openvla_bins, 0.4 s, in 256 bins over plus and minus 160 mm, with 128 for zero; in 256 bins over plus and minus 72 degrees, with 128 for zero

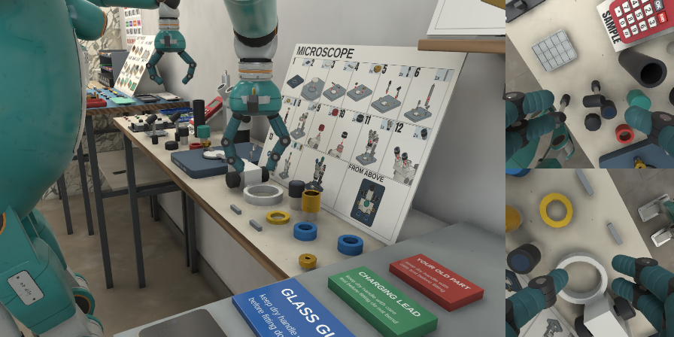R 5 -11 733, 0 95 30, -100 0 1, 38, tips 0 -28 146, 12 27 147, -12 27 147. L -240 -258 1214, 0 95 31, 100 1 -2, 57, tips 0 38 136, 12 -37 137, -12 -37 137. Base. Camera 305, 0 -95 -31

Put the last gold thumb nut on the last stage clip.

159 158 56 129 112 123 77 128 128 128 128 128 128 128 128 128 128 128 128 128 128 128 117 128 128 128 128 128 128 128 128 128 128 128 128
